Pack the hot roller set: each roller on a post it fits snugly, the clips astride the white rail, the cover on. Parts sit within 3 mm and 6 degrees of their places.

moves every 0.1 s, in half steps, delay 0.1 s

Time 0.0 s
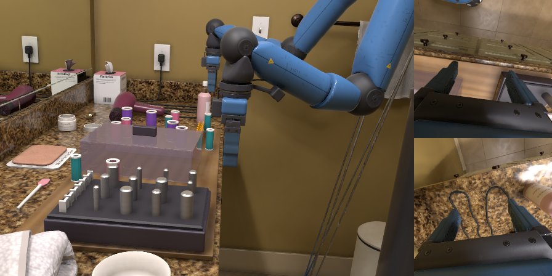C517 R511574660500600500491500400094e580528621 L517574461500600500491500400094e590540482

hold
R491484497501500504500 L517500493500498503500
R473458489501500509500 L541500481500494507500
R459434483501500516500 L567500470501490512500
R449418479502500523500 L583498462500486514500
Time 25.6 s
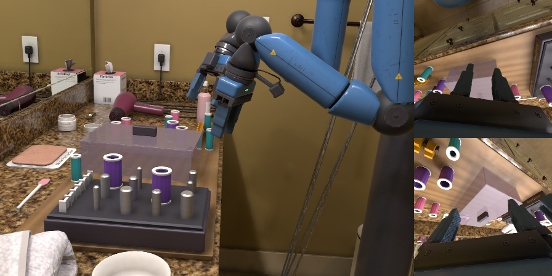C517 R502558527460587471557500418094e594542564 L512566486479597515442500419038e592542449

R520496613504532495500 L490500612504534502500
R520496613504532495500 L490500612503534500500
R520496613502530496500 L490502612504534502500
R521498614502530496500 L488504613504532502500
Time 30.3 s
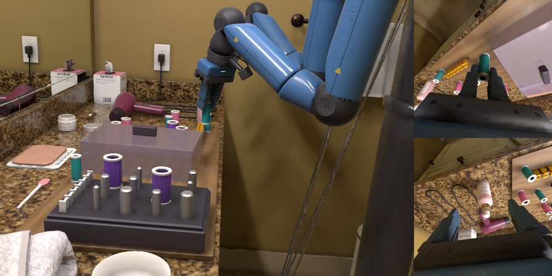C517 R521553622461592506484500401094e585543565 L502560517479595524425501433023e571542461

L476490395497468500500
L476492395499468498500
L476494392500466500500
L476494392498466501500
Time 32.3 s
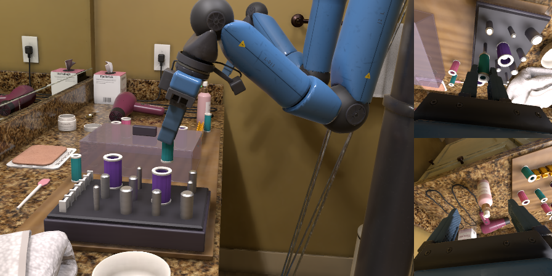C517 R521553622461592506484500401094e585543565 L484560438470595503491500400023e570542452

L497532500502500499500
L500534500
L503536500
L503538500
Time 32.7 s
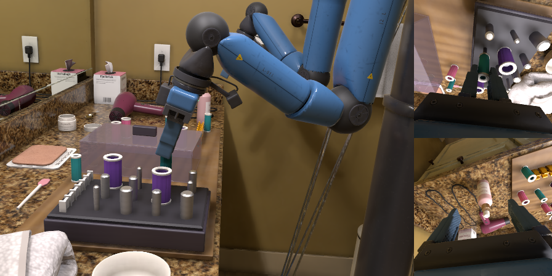C517 R521553622461592506484500401094e585543565 L484567438470595503491501400023e573542452

L500534500
L500528500500500500510
L500516500500500500507
hold
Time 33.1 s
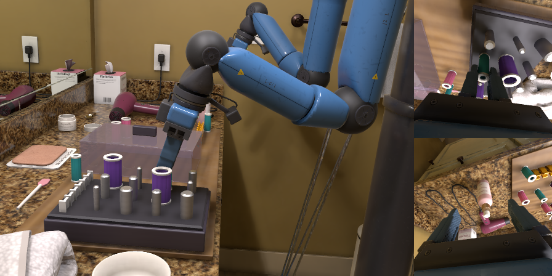C517 R521553622461592506484500401094e585543565 L484573438470595503491501400023e575543453

hold
L500494500
L500472500
L500450507
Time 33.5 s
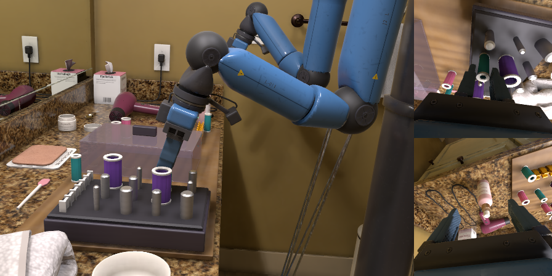C517 R521553622461592506484500401094e585543565 L484571438470595503491501400030e575542453

L498456536500504500500
L497472566500510500508
L494488589500514500500
L493498605500516500500
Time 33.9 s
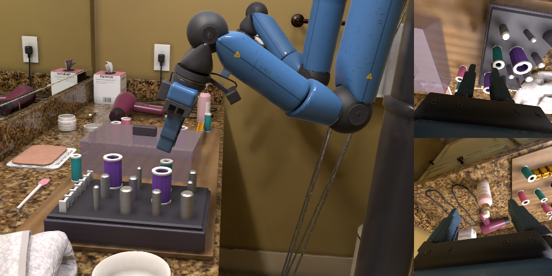C517 R521553622461592507484500401094e585543565 L483564450470595505485500401030e573542453

L492504611501518502500
L492506611501520502500
L493506609500522500500
L493506609500522500500
